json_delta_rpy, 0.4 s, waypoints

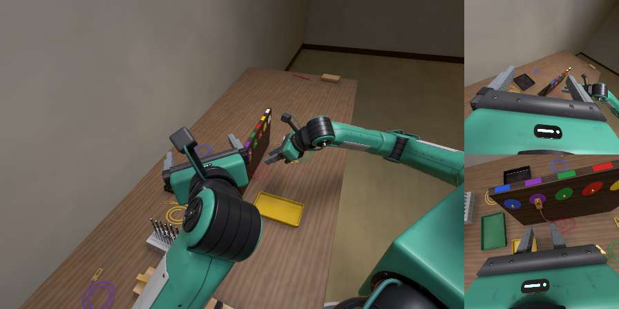R 610 -10 166, 58 39 -72, 56 -83 0, 36. L 448 303 460, 92 -30 -23, -29 -95 11, 110. Base. Camera 102 436 762, 66 -37 -65, -53 -85 -4

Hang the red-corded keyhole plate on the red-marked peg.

{"right": {"position": {"x": 18.6, "y": 12.7, "z": -19.4}, "rotation": {"roll": -0.3, "pitch": 0.2, "yaw": -0.3}}, "left": {"position": {"x": 0.2, "y": 0.3, "z": -0.2}, "rotation": {"roll": 0.0, "pitch": -0.1, "yaw": 0.0}}}
